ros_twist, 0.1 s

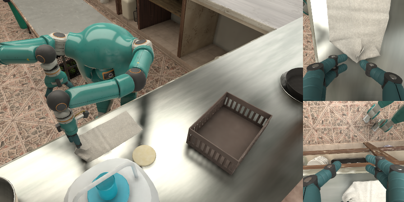R 425 -72 112, 0 0 -100, -70 71 0, 50, tips 0 -34 146, 12 33 147, -12 33 147. L 608 49 66, 0 -1 -100, 70 71 -1, 25, tips 0 22 145, 12 -20 147, -12 -20 147. Camera 1064 426 816, -69 -11 -71, -15 99 0

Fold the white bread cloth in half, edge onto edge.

right_twist: {linear: {x: 0.000, y: -0.001, z: 0.000}, angular: {x: 0.00, y: 0.00, z: 0.00}}
right_gripper: {position: 0.050}
right_thumb: {thumb_x: 0.000, thumb_y: 0.000, thumb_z: 0.000}
right_index: {index_x: 0.000, index_y: 0.000, index_z: 0.000}
right_middle: {middle_x: 0.000, middle_y: 0.000, middle_z: 0.000}
left_twist: {linear: {x: -0.109, y: 0.114, z: 0.019}, angular: {x: 0.00, y: 0.00, z: 0.00}}
left_gripper: {position: 0.025}
left_thumb: {thumb_x: 0.000, thumb_y: 0.000, thumb_z: 0.000}
left_index: {index_x: 0.000, index_y: 0.000, index_z: 0.000}
left_middle: {middle_x: 0.000, middle_y: 0.000, middle_z: 0.000}
